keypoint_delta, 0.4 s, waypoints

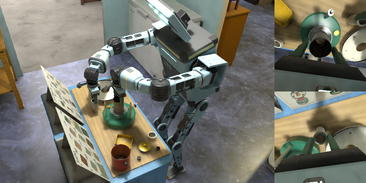R -261 1142 1274, 0 100 0, -45 0 89, 47. L -94 1076 1203, 0 100 0, -46 0 89, 82. Base. Camera 1247, 1 64 77, 100 -2 0

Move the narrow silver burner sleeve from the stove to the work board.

R500501500506500489494500512 L500500500518500464481500535 B500500500
